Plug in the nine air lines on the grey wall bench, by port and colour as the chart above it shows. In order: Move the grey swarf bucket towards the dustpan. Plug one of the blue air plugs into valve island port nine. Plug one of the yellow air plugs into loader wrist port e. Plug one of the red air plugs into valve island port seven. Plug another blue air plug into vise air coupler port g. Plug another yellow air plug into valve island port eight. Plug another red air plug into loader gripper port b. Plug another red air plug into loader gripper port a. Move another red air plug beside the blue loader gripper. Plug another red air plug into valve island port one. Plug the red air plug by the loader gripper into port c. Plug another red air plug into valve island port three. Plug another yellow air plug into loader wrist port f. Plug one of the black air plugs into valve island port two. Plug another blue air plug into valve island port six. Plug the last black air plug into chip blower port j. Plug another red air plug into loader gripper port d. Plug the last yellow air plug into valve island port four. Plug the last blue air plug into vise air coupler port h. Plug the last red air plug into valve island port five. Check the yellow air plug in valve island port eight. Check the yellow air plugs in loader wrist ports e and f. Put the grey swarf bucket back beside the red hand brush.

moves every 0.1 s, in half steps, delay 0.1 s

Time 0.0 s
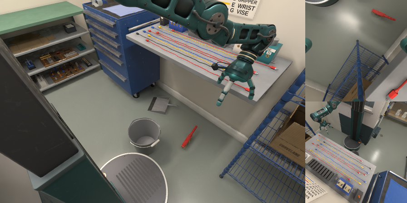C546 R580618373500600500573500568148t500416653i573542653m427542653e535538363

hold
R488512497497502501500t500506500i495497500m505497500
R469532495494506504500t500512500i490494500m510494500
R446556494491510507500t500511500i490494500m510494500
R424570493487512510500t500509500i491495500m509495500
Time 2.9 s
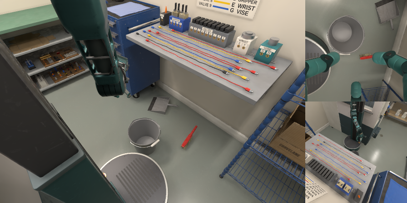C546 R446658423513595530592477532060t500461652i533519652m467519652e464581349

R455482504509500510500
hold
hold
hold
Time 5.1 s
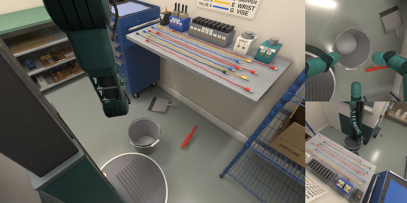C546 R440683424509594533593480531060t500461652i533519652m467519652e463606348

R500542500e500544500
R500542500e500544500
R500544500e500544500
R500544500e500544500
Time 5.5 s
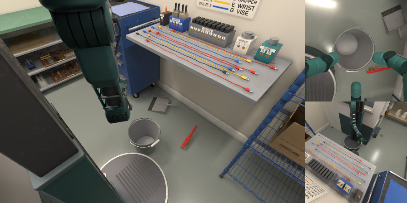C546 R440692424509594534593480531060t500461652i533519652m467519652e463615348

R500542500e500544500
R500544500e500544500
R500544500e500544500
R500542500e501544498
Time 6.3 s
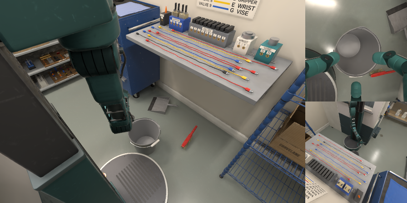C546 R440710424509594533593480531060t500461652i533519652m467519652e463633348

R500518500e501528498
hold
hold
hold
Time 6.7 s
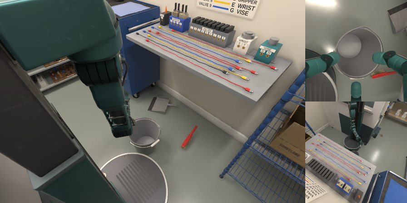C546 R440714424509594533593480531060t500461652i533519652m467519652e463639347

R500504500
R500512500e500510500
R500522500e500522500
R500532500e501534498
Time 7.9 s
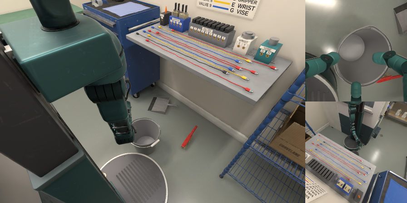C546 R440733424509594534593480531060t500461652i533519652m467519652e463656348

R500542500e500544500
R500544500e500544500
R500546500e500544500
R500544500e500544500
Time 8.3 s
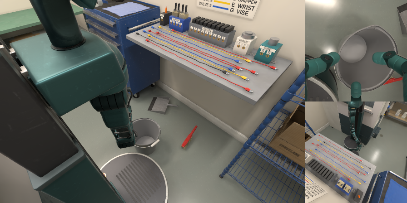C546 R440742424509594533593480531060t500461652i533519652m467519652e463665348

R500544500e500544500
R500544500e500544500
R500544500e500544500
R500542500e500544500
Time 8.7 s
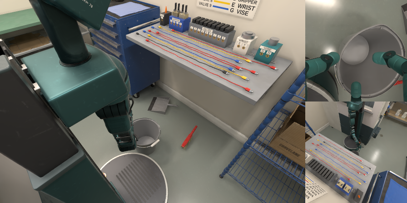C546 R440753424509594533593480531060t500461652i533519652m467519652e463677348

R500542500e501544498
R500542500e501544498
R500544500e500544500
R501544498e500544500
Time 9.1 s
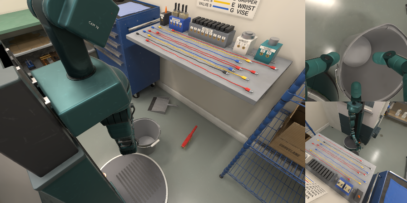C546 R440760424509594534593480531060t500461652i533519652m467519652e463683348

R500544500e500544500
R500540500e501544498
R500532500e500544496
R500522500e500532496
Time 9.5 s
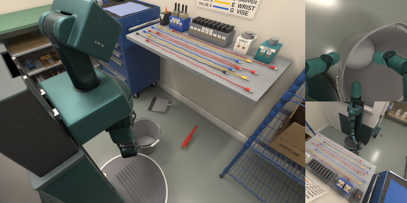C546 R440769424509594534593480531060t500461652i533519652m467519652e463693348

R500510500e501516498
hold
hold
R507520499t500502500i499499500m501499500
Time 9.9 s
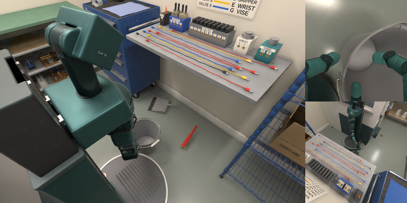C546 R440772424509594534593480531060t500461652i533519652m467519652e463697348

R513538499t500507500i494497500m506497500
R514548497t500512500i490494500m510494500
R511548500t500512500i490494500m510494500
R509548500t500502500i499499500m501499500
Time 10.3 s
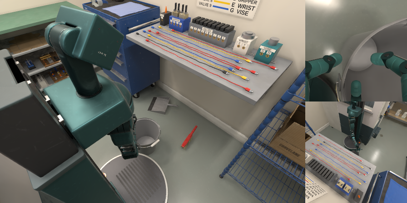C546 R442778424509594533593480531049t500468652i529517652m471517652e463697349

R506548501t500508497i489494496m511494496
R503548499t500502500i498499500m502499500
R502542501t500503501i497498501m503498501
R501526498t500503499i495497499m505497499
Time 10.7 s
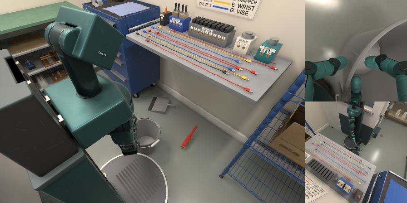C546 R443788424509594534593480531030t500477651i520511651m480511651e463696354

Rt500516493i480488490m520488490
Rt500500501i500500501m500500501
R500500500t500496503m494503503
Ri507504505m493504505
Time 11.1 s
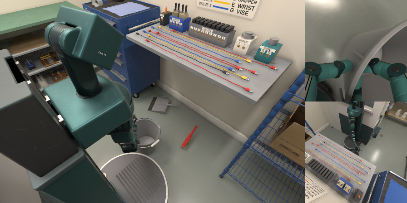C546 R444791424509594534593480531008t500485649i509505647m490506648e462695357

Ri499499502m501499502
Rt500499500
Ri496498500m505497500
Ri495497500m505497500
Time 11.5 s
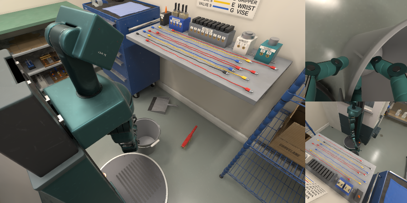C546 R444791424509594533593480531023t500477653i515509653m484509653e462695357

Ri495497500m505497500
Ri495497500m505497500
Ri495497500m505497500
Ri495497500m506497500
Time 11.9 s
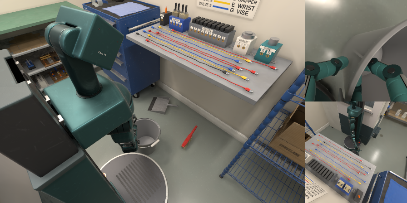C546 R444791424509594533593480531015t500477653i510506653m490506653e462695357

Ri495497499m506497499
Rt500513495i486492490m515491490
Rt500524488i473484477m528484476
Rt500531482i465480465m535480464
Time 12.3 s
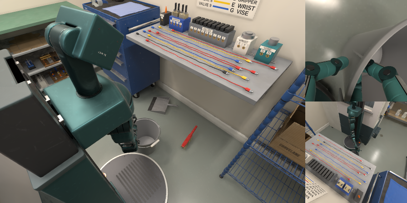C546 R444791424509594534593480531007t500479652i506503653m494504653e462695357

Rt500523485i467481467m534480466
Rt500522486i467481468
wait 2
R496482500500498500500
R486466503500496500500
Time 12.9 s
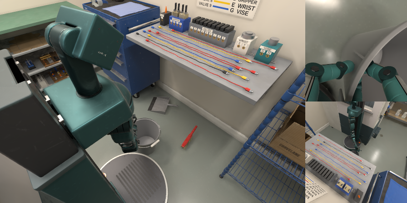C546 R443791424509594533593480531000t500488649i505503651m495503652e462695356

R463456504500490500500
R443458506500482500500
R428468506500476500500t500521487
R424480504500474500500
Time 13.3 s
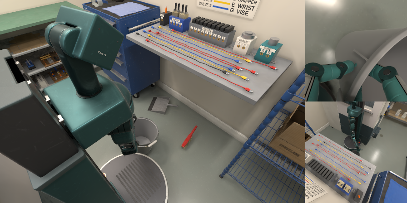C546 R435783424506594534590480540000t500488649i505503651m495503652e461695355

R433490499500478500500
R449494497500484500500
R472496499
R489498500503496499500
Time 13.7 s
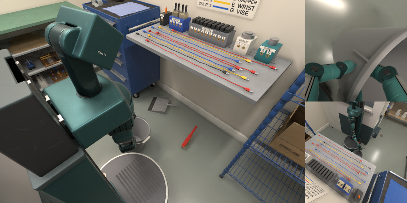C546 R423781424501594534584481551000t500488649i505503651m495503652e458694358

hold
hold
R502496501502500496500
hold
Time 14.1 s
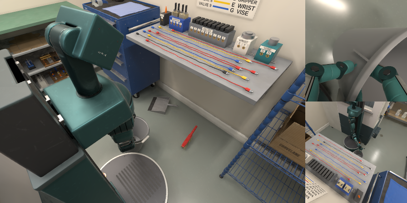C546 R422781424500594534583481552000t500488649i505503651m495503652e457694358

R500498500 B501500502
B503500510
B507500521
R499498502502500496500 B512500533
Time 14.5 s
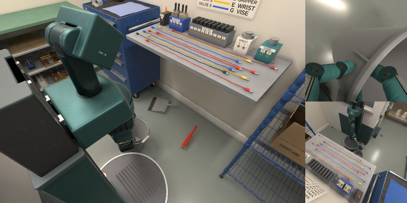C546 R421781424500594534583481553000t500487649i505503651m495503652e457694359

R497498501 B516501544
B519501554
B522501562
B525502569
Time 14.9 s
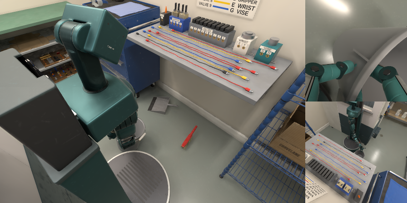C546 R412781425495594534574480564000t500487649i505503651m495503652e457694365

B527502576
B529502580
R501498498 B529502581
B530502584
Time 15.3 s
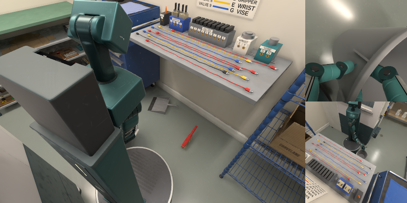C546 R398781422488594533559480578000t500487649i505503651m495503652e455694374

B530502583
B529502581
B528502578
B526502573
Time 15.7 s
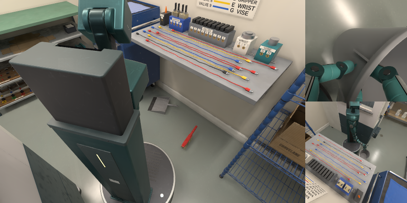C546 R386781417482594529541480589000t500487649i505503651m495503652e452694381

B524502566
B520501557
B517501547
B514501538
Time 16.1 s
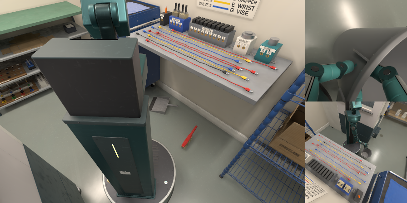C546 R375781410476594525522480596000t500487649i505503651m495503652e446694388

B510501528
R499498502 B506501516
R501498503 B504501505
B508501499
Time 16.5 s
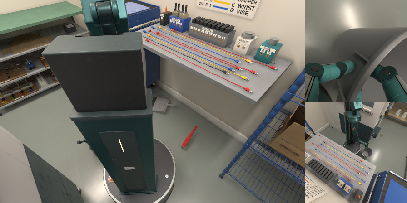C546 R371781407474594523515480597000t500487649i505503651m495503652e444694390

B518500496
B530500493
B541500490
B550500488
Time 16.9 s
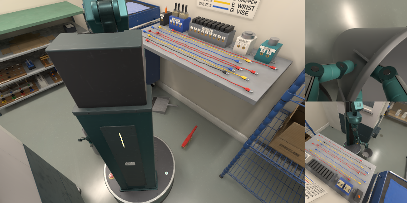C546 R371781414474594523515480597000t500487649i505503651m495503652e444694397

B557499486
B563499485
B568499486
B571499486
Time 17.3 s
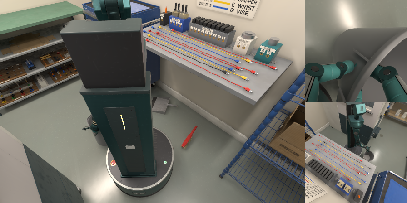C546 R373781440475594524519480596000t500487649i505503651m495503652e445694420

B571499485
B570499486
B566499487
B561499488
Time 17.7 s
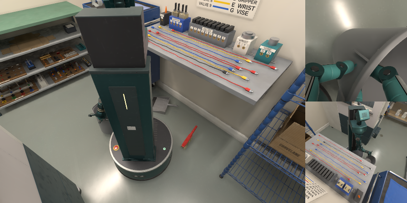C546 R376781476476594525523480595000t500487649i505503651m495503652e447694457

B554499490
B546500492
B536500494
B525500495
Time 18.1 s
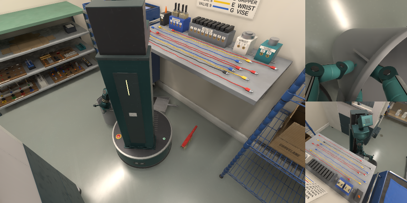C546 R378781498477594526525481595000t500488649i505503651m495503652e449694474

B514500496
hold
hold
hold
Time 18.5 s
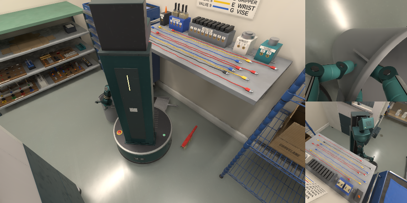C546 R380781507477594526527480594000t500487649i505503651m495503652e450694481

R500520500 B500500500
R499542502
R501550503
R502542501
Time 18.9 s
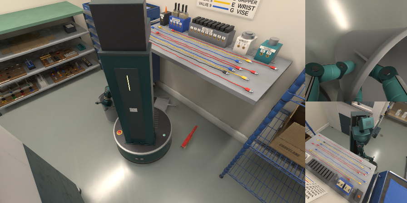C546 R380785507478594526527480594000t500488649i505503651m495503652e447693482

R503524499
hold
R500500500
R500500500
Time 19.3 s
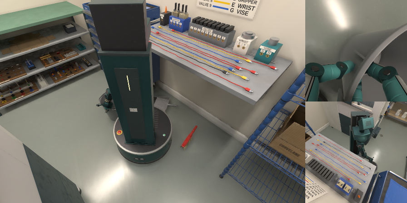C546 R380791507478594527527479594000t500488649i505503651m495503652e443692484

R500500500497500501500
hold
hold
Ri468481469m533481468
